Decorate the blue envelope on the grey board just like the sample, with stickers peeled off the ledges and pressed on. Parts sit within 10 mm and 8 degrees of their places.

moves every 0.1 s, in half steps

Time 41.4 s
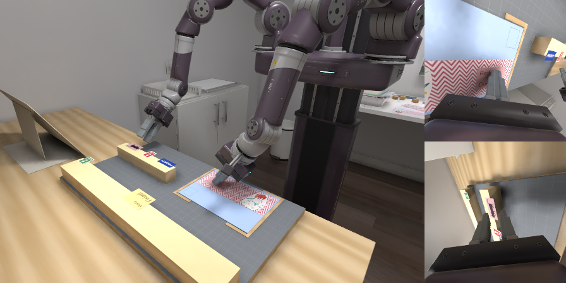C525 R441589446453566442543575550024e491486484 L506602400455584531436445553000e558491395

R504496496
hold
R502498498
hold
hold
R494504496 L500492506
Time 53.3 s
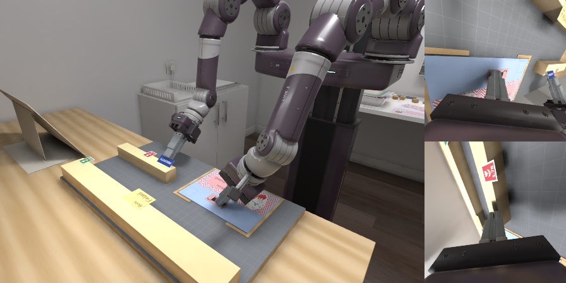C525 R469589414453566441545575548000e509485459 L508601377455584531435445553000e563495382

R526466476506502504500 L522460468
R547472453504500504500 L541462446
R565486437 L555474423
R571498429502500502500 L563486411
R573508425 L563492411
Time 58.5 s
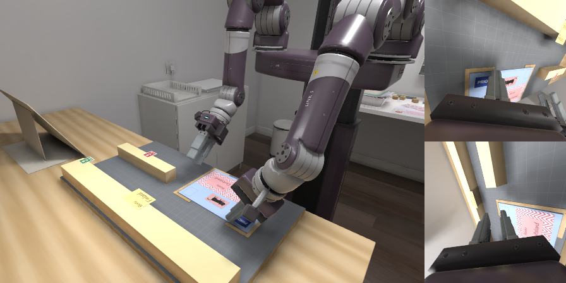C525 R488585403453566442543575550024e523480449 L514600362455584531436446554000e569496374

R423500581 L492510530
R425500579 L498518512
R425504577 L502514502
R429508573500502500500 L504504500
R439512563 L510492494
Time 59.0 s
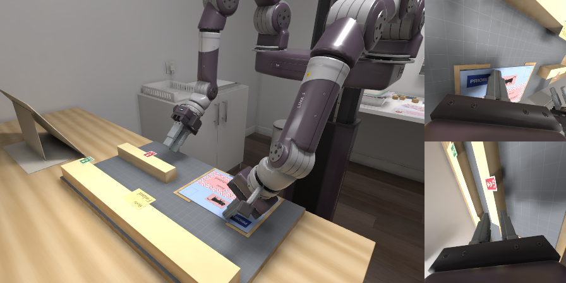C525 R467586424453566442543575550024e507481466 L513602366455584531436446554000e568498376

R451510551 L518482486
R466508536 L534484474
R478504524 L546494467
R490500512 L536510476
R498498504 L516520490
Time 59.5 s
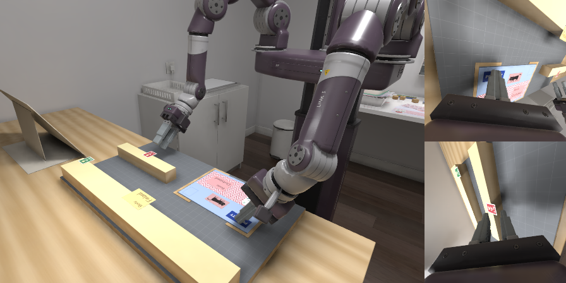C525 R458588433452566442543575550024e501484473 L520601360455584531436446554000e572496372

L504516498
hold
hold
hold
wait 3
R504498498
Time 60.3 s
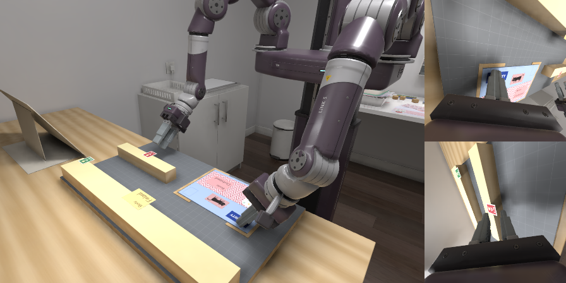C525 R458588433452566442543575550024e501484473 L520602360455584531436446554000e572498372

hold
hold
hold
R492506494
R484512488500498500500
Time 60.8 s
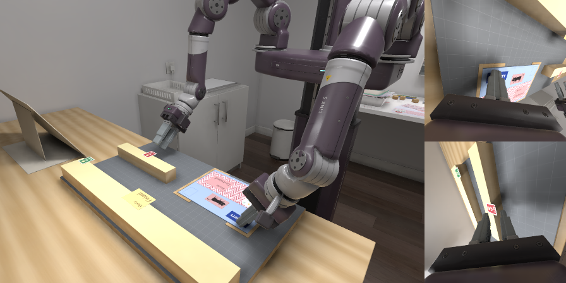C525 R458588433452566442543575550024e501484473 L520602360455584531436445554000e572498372

R484514486
R486512488
R490510488
R494510490
hold
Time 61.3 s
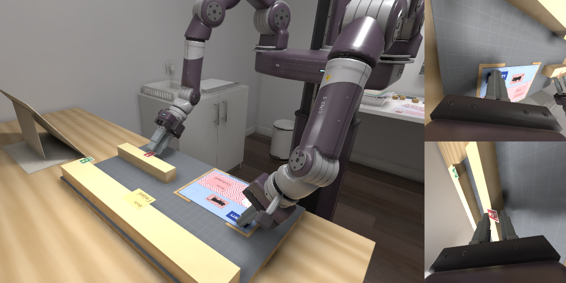C525 R454592429453566442543575550024e499489471 L520602360455584531436446554000e572498372

R500500498
hold
R502498500502500500476
hold
hold
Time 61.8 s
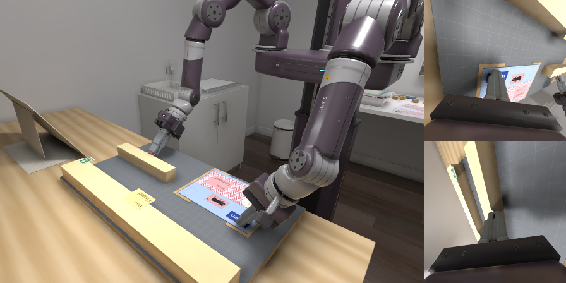C525 R453592429453567442543575551002e499489471 L520602360455584531436446554000e572498372

R502502500500500500500
R502504500
R502498500498500494500
R504494502494500490500
R504496502
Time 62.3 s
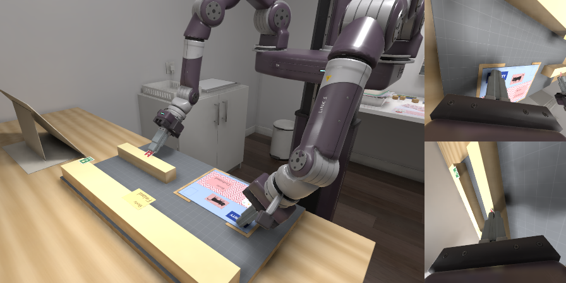C525 R453591429454565440545575548001e498488472 L520602360455584531436445554000e572498372

hold
hold
R502486500504500500500 L502490496
R502468496506500502500 L500474496
R516458482506500504500 L480462506
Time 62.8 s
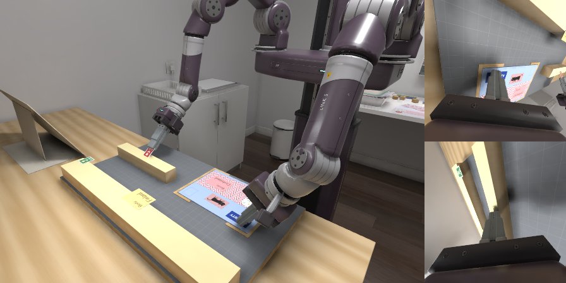C525 R453588428454566441544575549000e499485471 L520600359455584531436446554000e573495371

R532456466506500504500 L458460522
R549470449 L438470537
R563490437 L428482543
R569500429500500502500 L432492541
R569502427 L444494535
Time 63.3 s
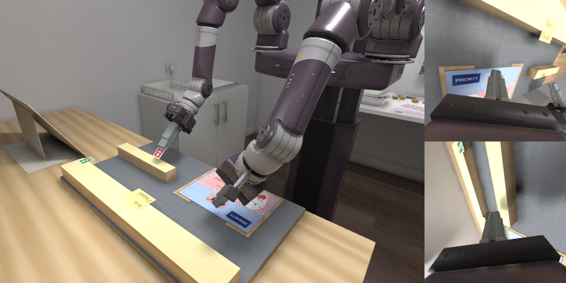C525 R466582414452566443543575551000e510478460 L505594367456584531436446555000e564493379

R571502429 L460494524
R571504433 L474494516
R567516437 L490496510
R559528443
R546534455
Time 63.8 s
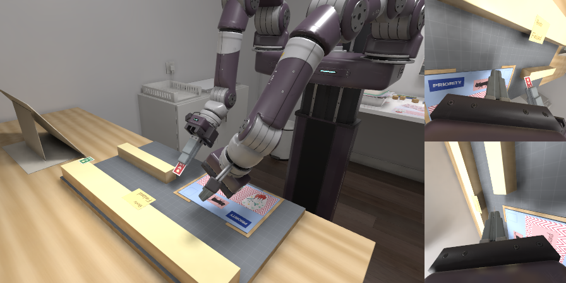C525 R484586397452566443543575550000e522482447 L498593371455584531436446555000e561494382

R534534470
R522528482
R514520490
R508510496
R504502500
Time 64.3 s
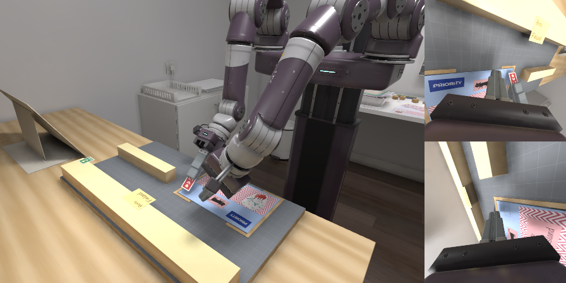C525 R489593391452566442543575550000e526489442 L498593371455584531436446554000e561494382

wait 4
R500498502
L502498500
R500498502
hold
L502498502
hold
R502506500 L496500508
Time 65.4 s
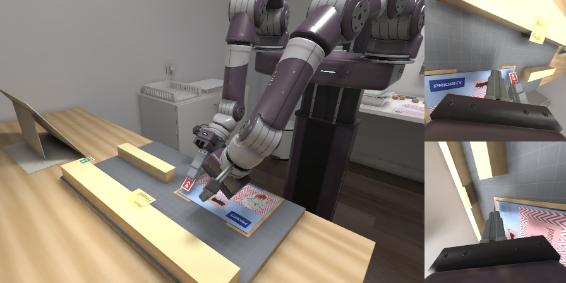C525 R489593391452566442543575550000e526489442 L498593371455584531436446554000e561494382

R504520496 L482500518
R506528498 L466502530
R508524506 L452506541500498500500
R506514508500498500500 L451510549
L457514548
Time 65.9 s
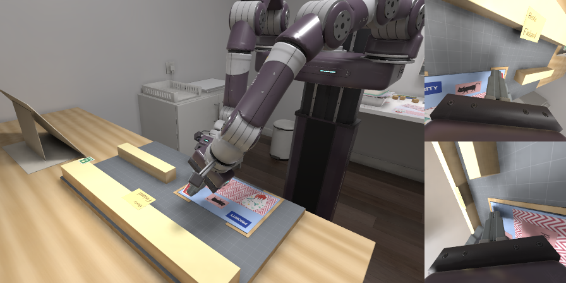C525 R490598391452565441542576550000e526494442 L489595379456584531435446554000e557498388

L468518540
R504504504 L482518528
L496518518
L502516514
R502502504504500498510 L504516510
